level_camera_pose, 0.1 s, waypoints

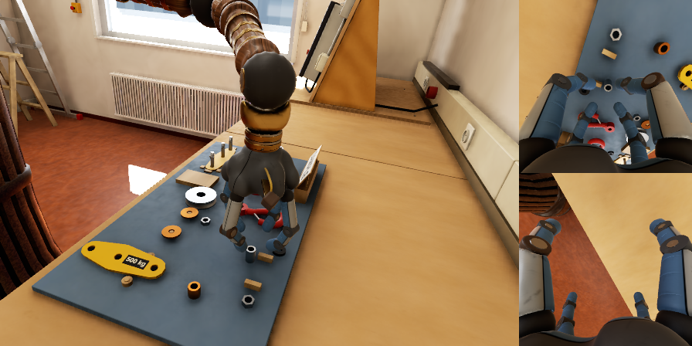R -423 164 -5, 1 100 -1, 2 -1 -100, 195, tips 0 -110 179, 109 0 179, 0 109 179, -109 0 179. L 23 378 473, 1 100 0, -62 1 -78, 55, tips 0 38 178, 37 0 178, 0 -37 178, -37 0 178. Base. Camera 1416, 4 47 88, 100 -8 0
R394541249501600499502499400195t500500500i500500500m500500500r500500500 L506595368501600500438501422055t500500500i500500500m500500500r500500500 B500500500

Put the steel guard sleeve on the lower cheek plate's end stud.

L505595369501600501442501418056i501500500m500499501r499500500
